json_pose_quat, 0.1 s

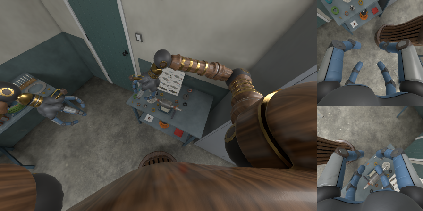R 526 1 555, 5 47 -88, 80 -54 -24, 54, tips 0 -37 179, 37 0 178, 0 37 178, -37 0 178. L 493 399 527, 0 -42 -91, -47 -80 37, 79, tips 0 49 179, 49 0 179, 0 -49 179, -49 0 179. Base. Head -14 60. Camera 102 -13 1119, 48 -12 -87, -23 -97 0
{"right": {"position": [0.526, 0.001, 0.555], "rotation": [0.204, -0.869, -0.432, -0.131], "gripper": 0.054, "thumb": [0.000, -0.037, 0.179], "index": [0.037, 0.000, 0.178], "middle": [0.000, 0.037, 0.178], "ring": [-0.037, 0.000, 0.178]}, "left": {"position": [0.493, 0.399, 0.527], "rotation": [0.210, 0.948, -0.235, 0.054], "gripper": 0.079, "thumb": [0.000, 0.049, 0.179], "index": [0.049, 0.000, 0.179], "middle": [0.000, -0.049, 0.179], "ring": [-0.049, 0.000, 0.179]}, "base": [0.000, 0.000, 0.000], "head": [-0.237, 1.045]}

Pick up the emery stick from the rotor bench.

{"right": {"position": [0.515, -0.013, 0.546], "rotation": [0.202, -0.881, -0.412, -0.114], "gripper": 0.055}, "left": {"gripper": 0.080, "thumb": [0.000, 0.050, 0.179], "index": [0.050, 0.000, 0.179], "middle": [0.000, -0.050, 0.179], "ring": [-0.050, 0.000, 0.179]}}
